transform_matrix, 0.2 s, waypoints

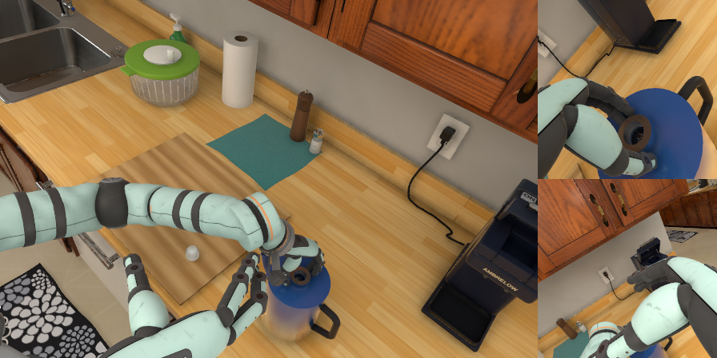R 343 -84 522, 44 84 -31, 88 -47 -3, 81, tips 13 -10 103, 18 89 104, 3 90 105. L 591 9 165, -1 -14 -99, -100 5 0, 45, tips 12 -10 104, 18 -68 105, 4 -66 104. Base. Camera 276 -252 813, 43 55 -71, 85 -52 11
right matrix: 0.172 0.882 0.439 0.343 0.260 -0.471 0.843 -0.084 0.950 -0.031 -0.311 0.522; gripper: 0.081; thumb: 0.013 -0.010 0.103; index: 0.018 0.089 0.104; middle: 0.003 0.090 0.105
left matrix: -0.053 -0.999 -0.008 0.591 -0.989 0.053 -0.138 0.009 0.138 0.000 -0.990 0.165; gripper: 0.045; thumb: 0.012 -0.010 0.104; index: 0.018 -0.068 0.105; middle: 0.004 -0.066 0.104
base: 0.000 0.000 0.000

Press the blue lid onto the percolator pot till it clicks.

right matrix: 0.173 0.882 0.439 0.343 0.261 -0.471 0.843 -0.084 0.950 -0.031 -0.311 0.521
left matrix: -0.052 -0.999 -0.011 0.592 -0.989 0.053 -0.139 0.009 0.139 0.003 -0.990 0.165; gripper: 0.055; thumb: 0.012 -0.005 0.104; index: 0.018 -0.069 0.105; middle: 0.003 -0.077 0.106
